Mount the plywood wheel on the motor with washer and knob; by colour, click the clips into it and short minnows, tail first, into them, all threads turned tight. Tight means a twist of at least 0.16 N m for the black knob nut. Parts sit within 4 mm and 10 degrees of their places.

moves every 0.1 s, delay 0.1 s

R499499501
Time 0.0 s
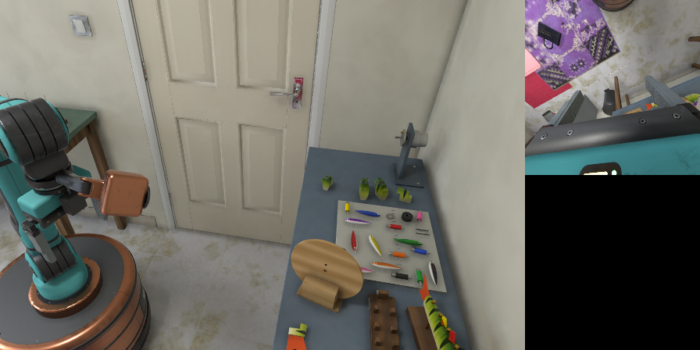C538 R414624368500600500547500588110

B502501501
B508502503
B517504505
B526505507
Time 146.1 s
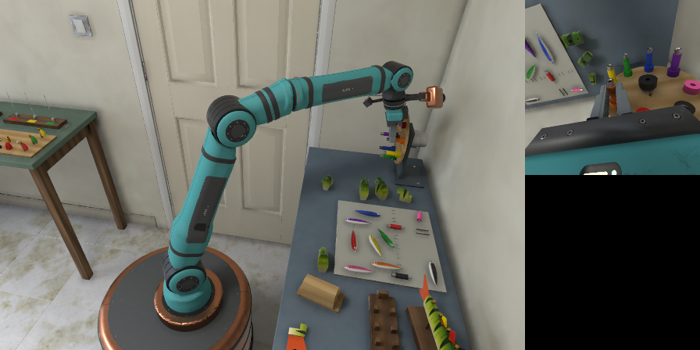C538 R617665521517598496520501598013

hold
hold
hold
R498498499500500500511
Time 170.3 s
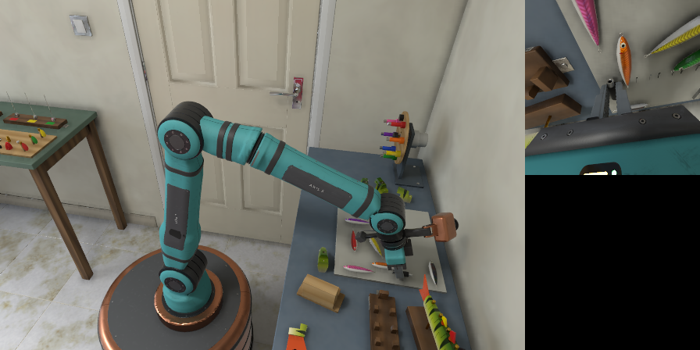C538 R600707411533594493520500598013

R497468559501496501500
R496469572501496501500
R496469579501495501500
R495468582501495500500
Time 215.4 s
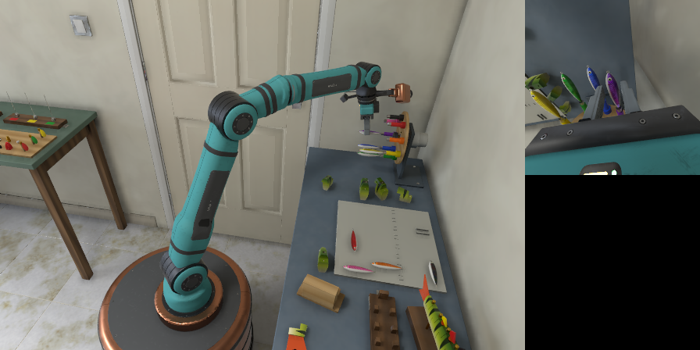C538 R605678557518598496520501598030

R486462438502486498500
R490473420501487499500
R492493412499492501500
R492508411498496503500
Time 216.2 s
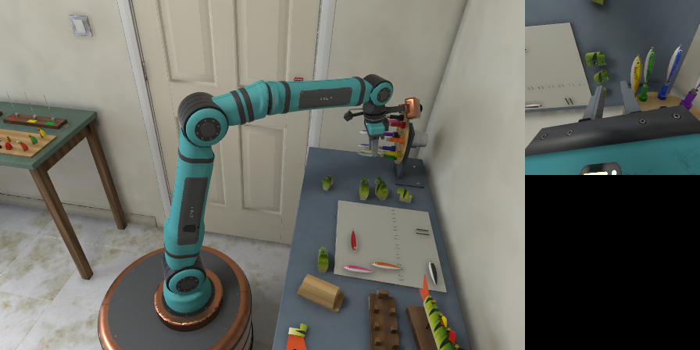C538 R599673509515599499505500600030

R490523413499503505500
R491524412499504505500
R491523412500504505500
R491523412500504504500
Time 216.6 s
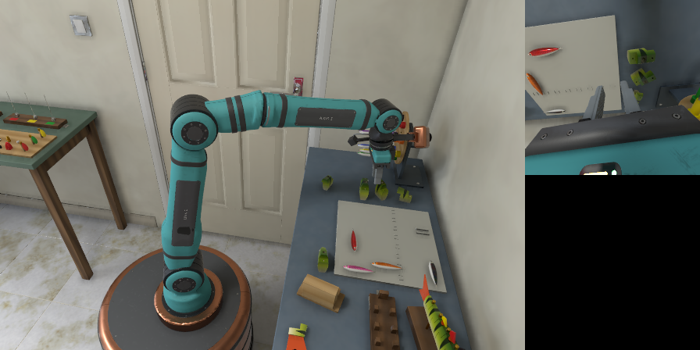C538 R597681480509600498509502600030

R491523413500505504500
R491524413500505504500
R492524413500505504500
R492525413501505504500
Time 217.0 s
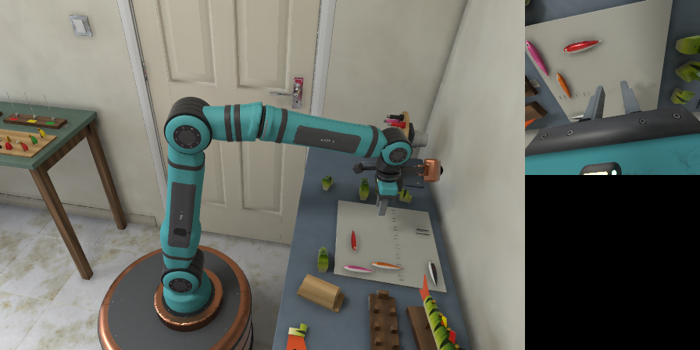C538 R594689452504600498514501599030

R492525419501505503500
R493526428501504503500
R494528446500503502500
R496529464500502501500
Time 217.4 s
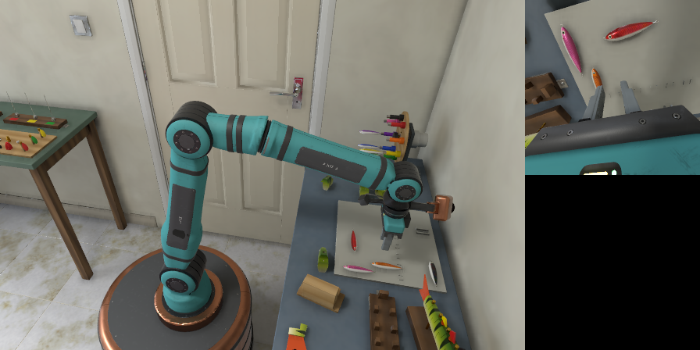C538 R592698426501600500519500598030

R498521482
R499511493
hold
hold
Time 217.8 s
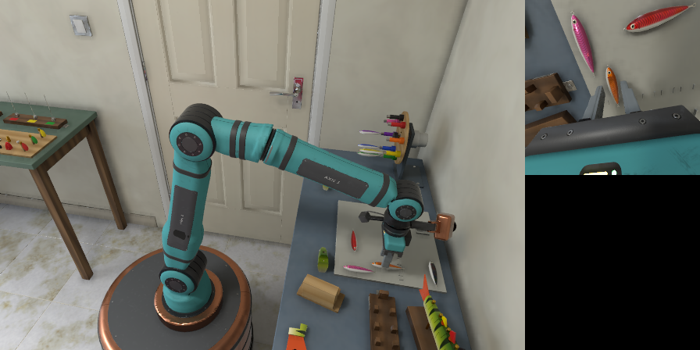C538 R591705419500600500520500598030

hold
R500506500500500500504
R500513500
R500518500
R500516500
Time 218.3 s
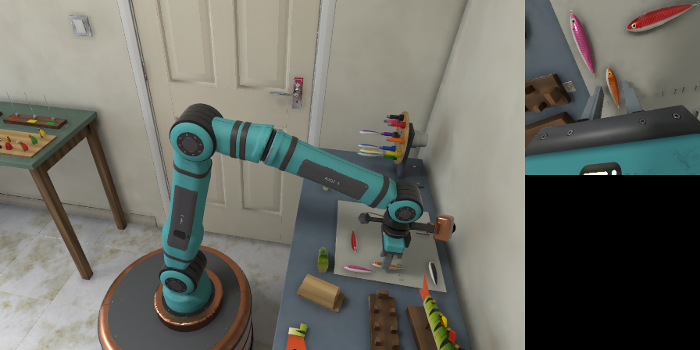C538 R591707419500600500520500598034

R499511500
R499505500
hold
hold
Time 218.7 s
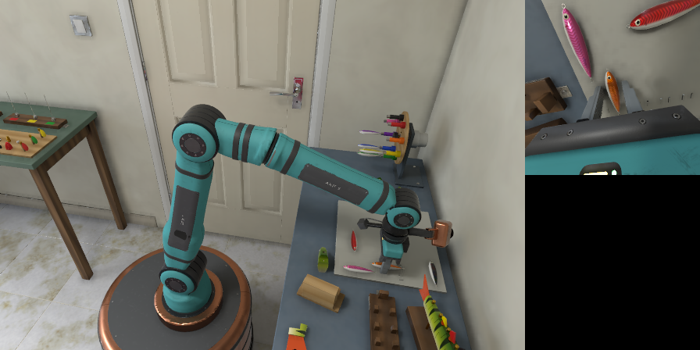C538 R591711419500600500520500598034

hold
R499499500500500500466
hold
hold
hold
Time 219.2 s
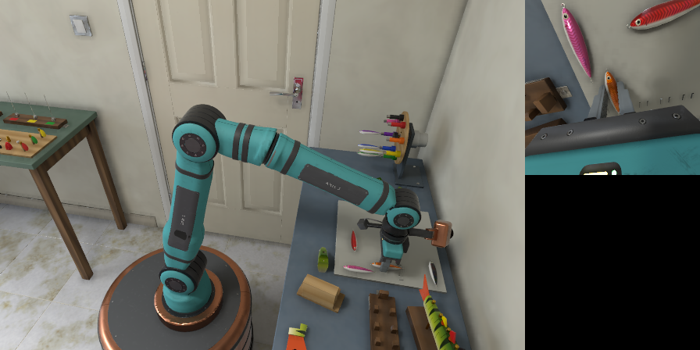C538 R591711419500600500520500598018

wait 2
R500492500
R500485502
R499475510
R498470522
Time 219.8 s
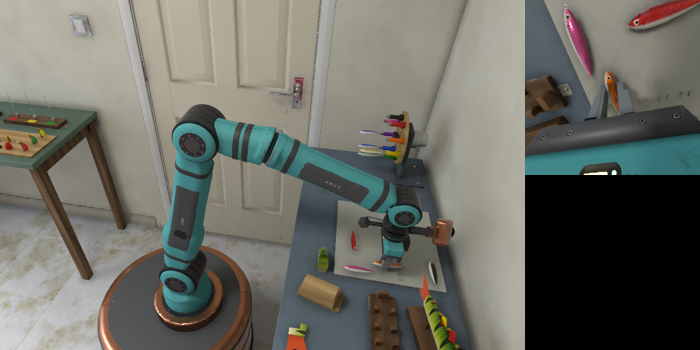C538 R592709419500600500520500598018

R499468540
R499469557
R499471569500500501500
R499472576
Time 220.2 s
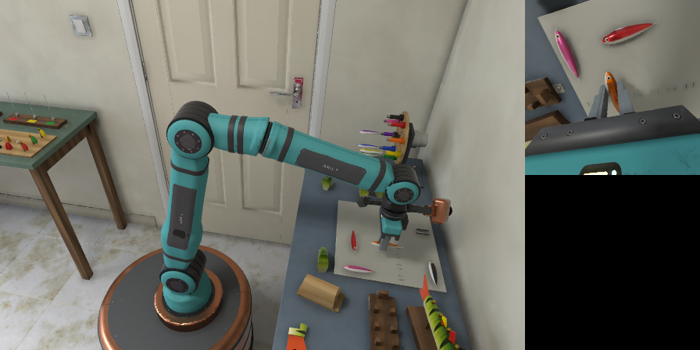C538 R592699433500600500520500598018

R499471579500499501500
R498470581
R498470581
R498470581
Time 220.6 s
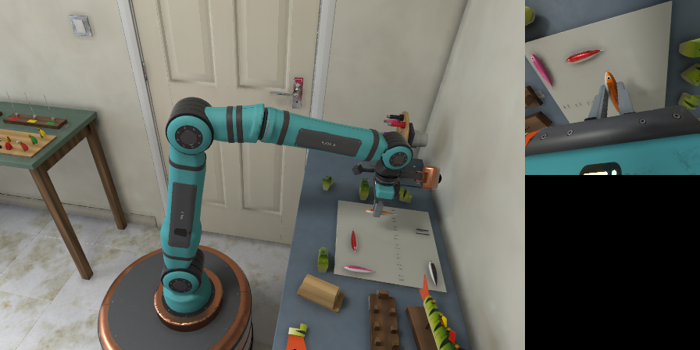C538 R591690458499600499520501598018

R498471581
R499471581
R499471581
R499470581501500499500
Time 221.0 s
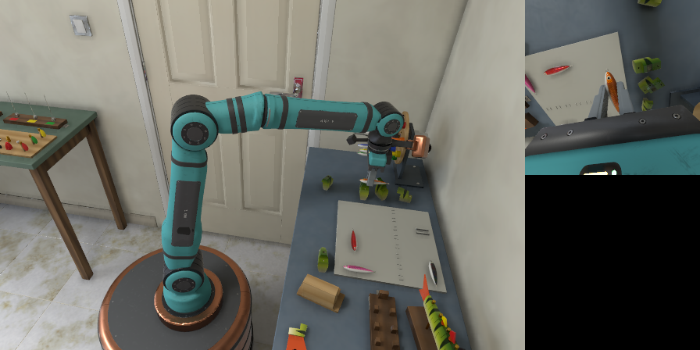C538 R591681485499600499519501598018

R498470581
R499471579
R502474571501501499500
R506477559
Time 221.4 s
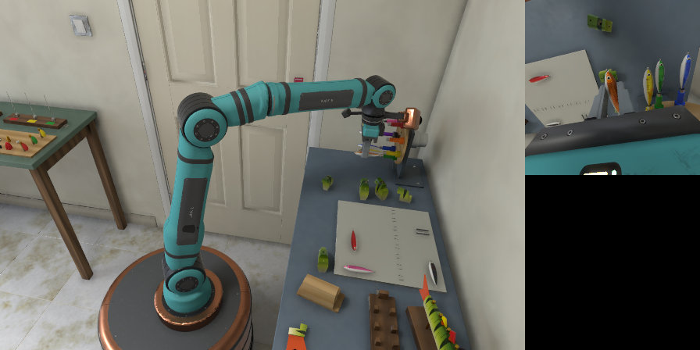C538 R591671512500600499519501598018

R511483540
R514489523
R511494510
hold
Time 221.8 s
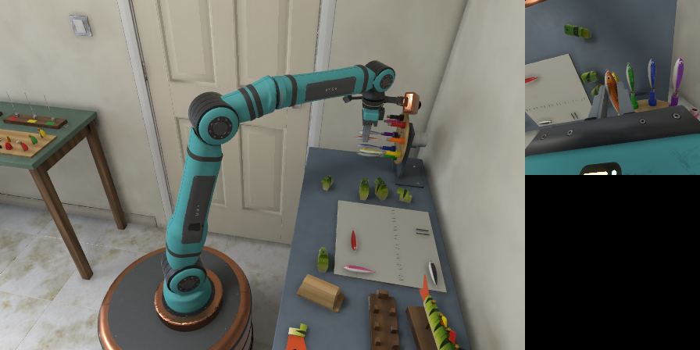C538 R595666525500600499520501598018

hold
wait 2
R500499499
R502498498
R504498497
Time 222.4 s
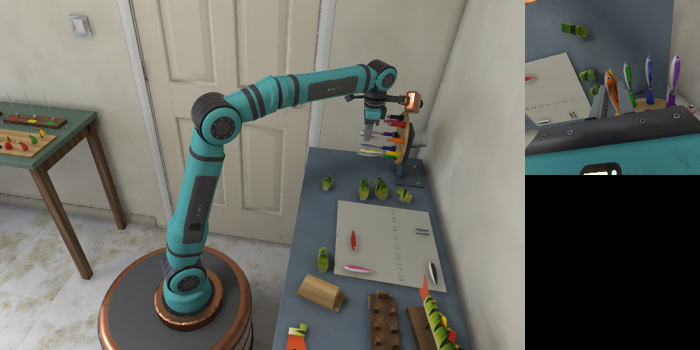C538 R596666525500600500520500598018

R505498497
R506498497
R506498498
R506498498
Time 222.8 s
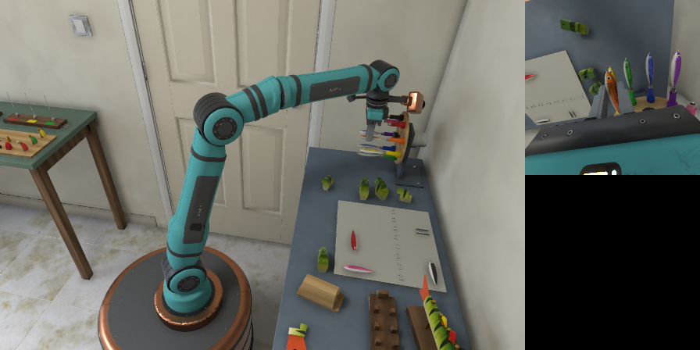C538 R598666525500600500520500598018

R506498498
R505499498
hold
R502500499500500499500
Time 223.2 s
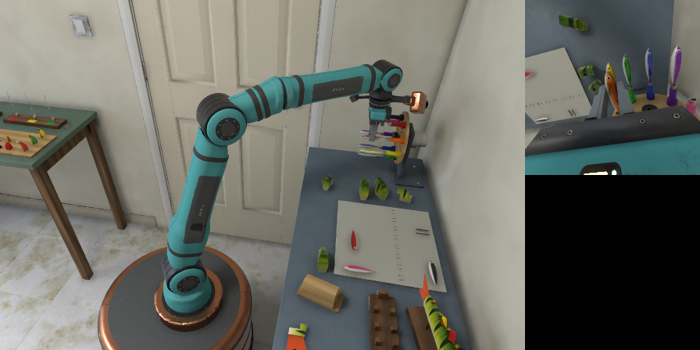C538 R600666524500600500520500598018

R499500500
R497500501
R496499501
hold
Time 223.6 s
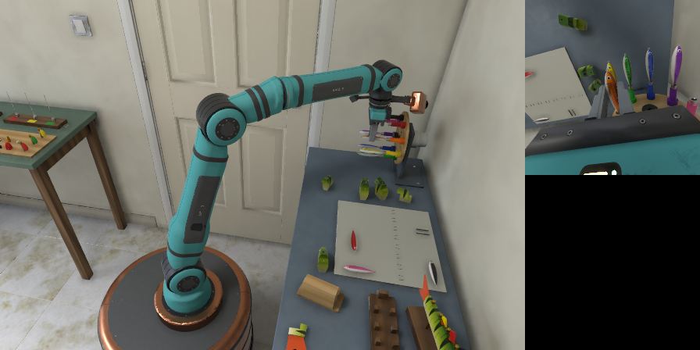C538 R600666524501600500521500598018

hold
R498499499500500500512
R499499499
hold
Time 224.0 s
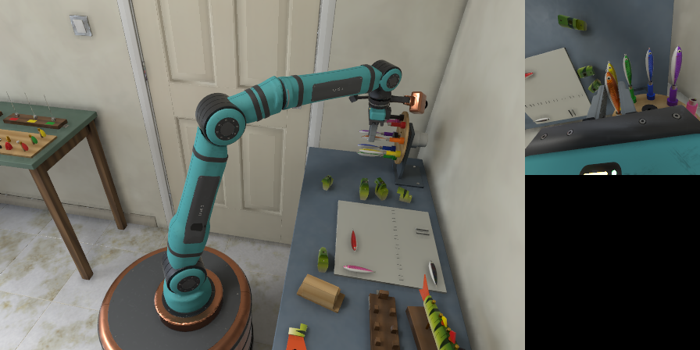C538 R600666524501600500521500598030

R499497499
R494492500
R488485498
R475474485501498497500
